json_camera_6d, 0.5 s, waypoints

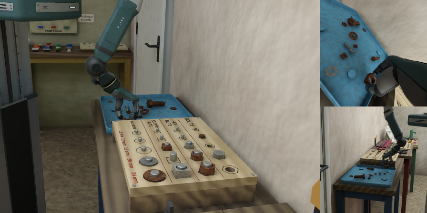R -119 51 1201, 0 98 21, 93 -8 36, 13, tips 15 28 124, 15 68 125, 6 44 67. Base. Camera 486, 5 -95 -32
{"arm": {"position": [-0.119, 0.051, 1.201], "rotation": [-0.373, -0.197, 0.907, 0.928, -0.081, 0.364], "gripper": 0.013, "thumb": [0.015, 0.028, 0.124], "index": [0.015, 0.068, 0.125], "middle": [0.006, 0.044, 0.067]}, "base": [0.000, 0.000, 0.000]}

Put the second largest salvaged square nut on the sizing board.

{"arm": {"position": [-0.118, 0.040, 1.195], "rotation": [-0.365, -0.198, 0.910, 0.931, -0.078, 0.357], "gripper": 0.000, "thumb": [0.015, 0.036, 0.122], "index": [0.016, 0.060, 0.124], "middle": [0.006, 0.044, 0.064]}, "base": [0.000, 0.000, 0.000]}
